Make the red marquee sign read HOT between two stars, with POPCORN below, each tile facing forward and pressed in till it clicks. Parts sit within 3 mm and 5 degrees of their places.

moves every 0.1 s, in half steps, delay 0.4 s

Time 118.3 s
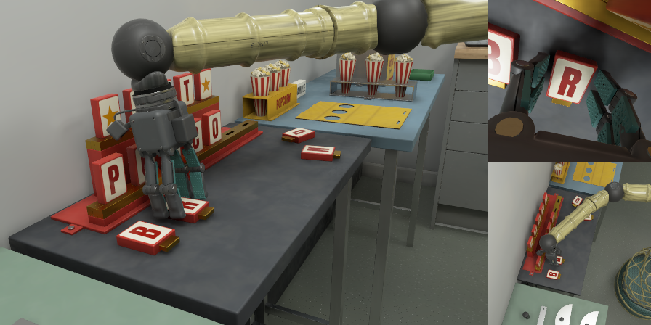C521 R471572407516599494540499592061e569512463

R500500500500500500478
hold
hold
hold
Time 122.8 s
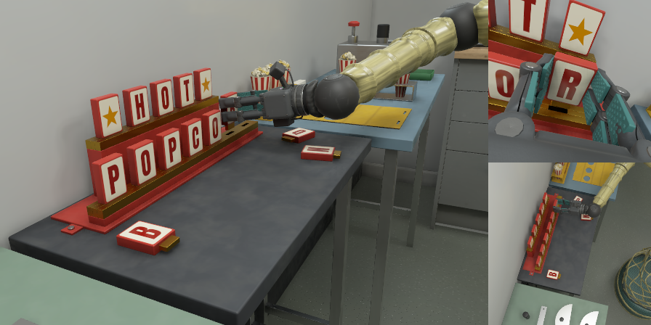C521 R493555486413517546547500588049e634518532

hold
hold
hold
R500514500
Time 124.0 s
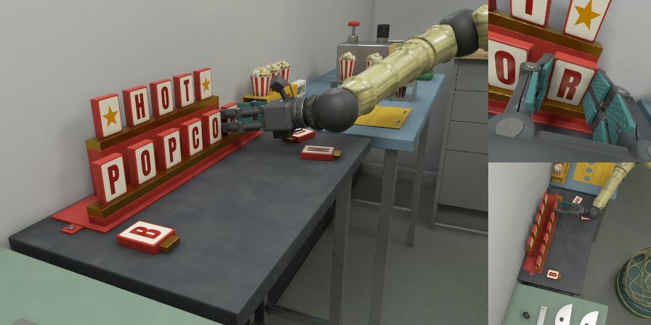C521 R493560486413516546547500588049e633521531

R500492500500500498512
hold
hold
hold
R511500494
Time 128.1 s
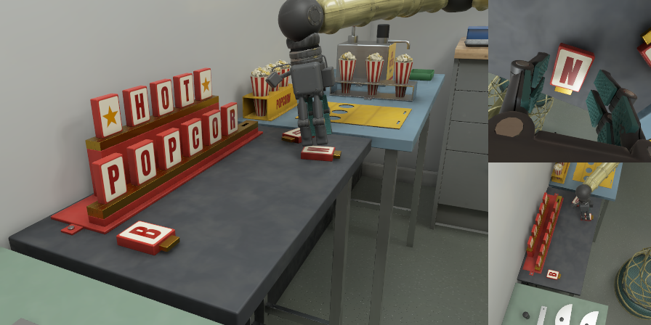C521 R535567469516599495531500595061e628496532

R500504500
hold
R500500498502500500478
hold
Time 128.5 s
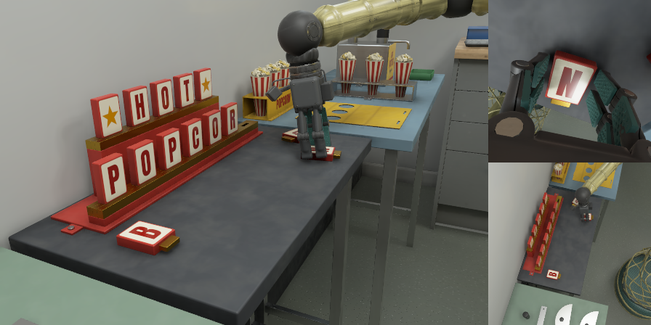C521 R535572469516599495531500595061e628498531

R500498500
hold
R500496500
R500476498
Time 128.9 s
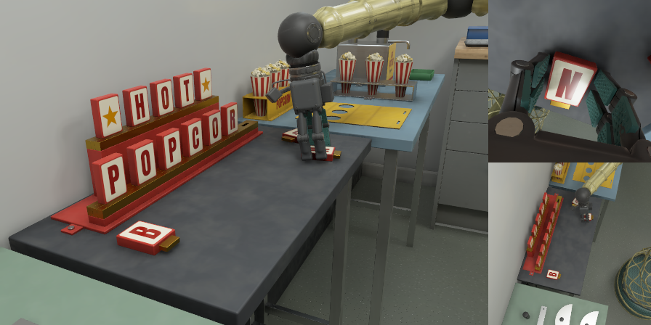C521 R535572469516599495531499595050e628498531

R500454500
R493452507503502508500e514478508
R486464515507502517500e520484511
R477472522511502527500e527482514
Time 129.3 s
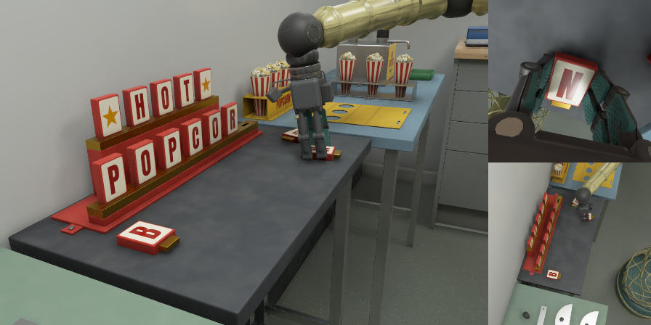C521 R535572469516599495531499595049e628497531

R472474527514504532500e533482517
R470480527514504534500
R471482531514502534500
R469484532514502534500
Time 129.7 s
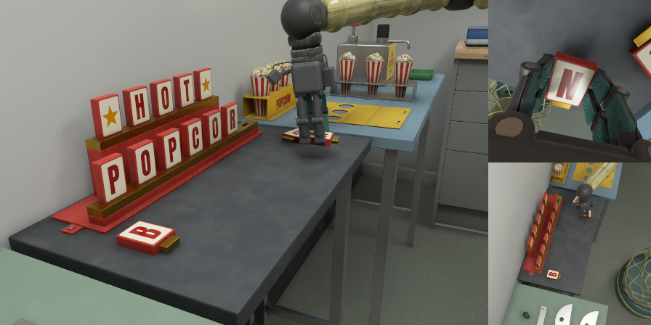C521 R533563471507600499532499595049e631492533

R471486529514504534500
R471486531514504534500
R469488532514502534500
R469490530514502534500e526518512
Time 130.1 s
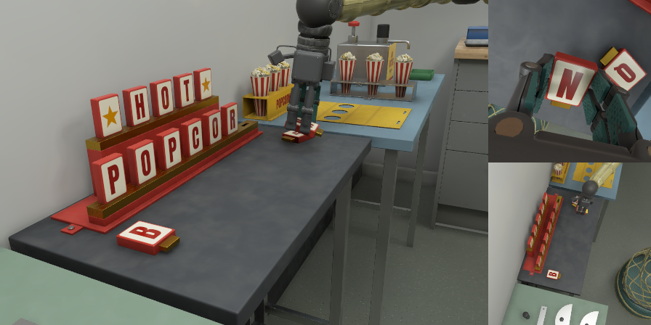C521 R526558478482598510535497594049e638489536

R471492529514504534500
R471492529514504534500
R471490529514504534500
R471492529514504534500
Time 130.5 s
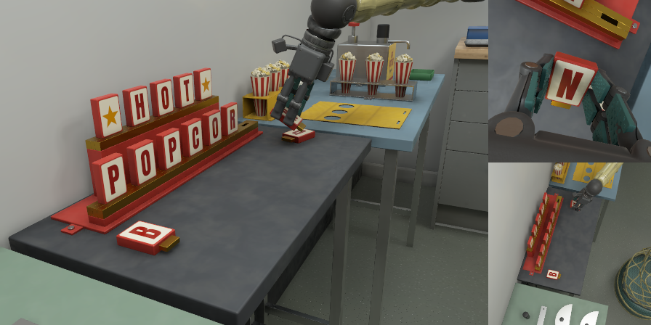C521 R520555485459589520538496593049e643491538

R471496529514502536500
R472496527514502536500
R472496527516504534500
R472498525516504534500
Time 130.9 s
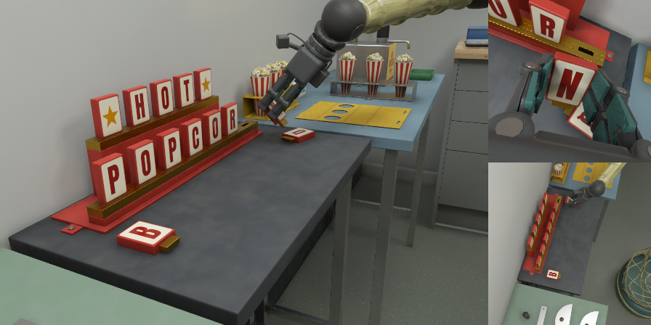C521 R513553491439573530541497591049e647495540

R472502525514504536500e510562498
R475504522514504536500
R481506519514504534500
R486508513514502532500
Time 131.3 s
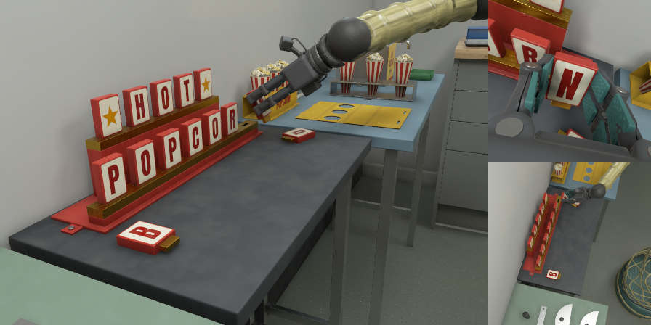C521 R507552497424552539544497590049e649503540

R491508506511502527500
R496506503507502515500
hold
R500500500500500502500
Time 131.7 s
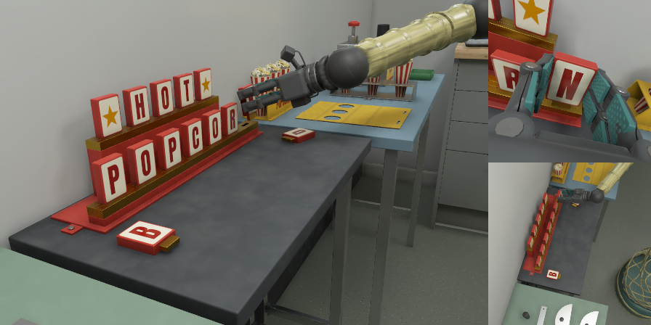C521 R502552502415528545546499589049e650516539

hold
hold
R498508498
R498516498502500500500
